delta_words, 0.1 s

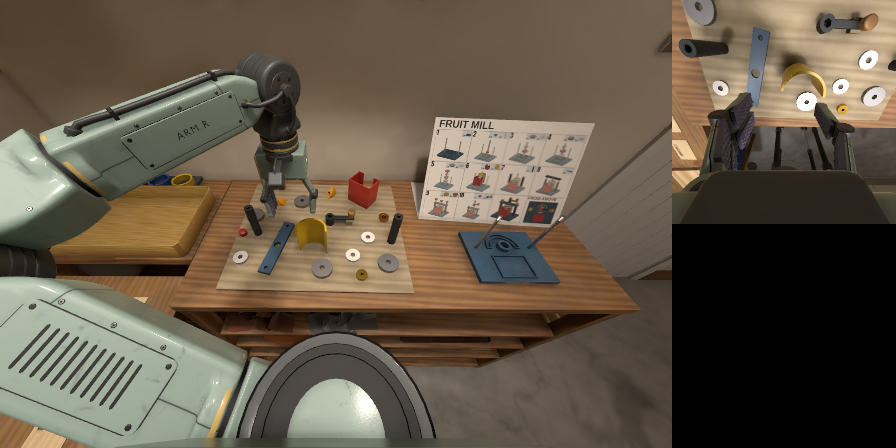R -98 354 366, 0 100 0, 100 0 0, 78. Base. Head 0 49. Camera 1339, 0 75 66, 100 0 0

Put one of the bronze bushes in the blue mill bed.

R right 48 down 14 away 23 tipaway 0 close 9
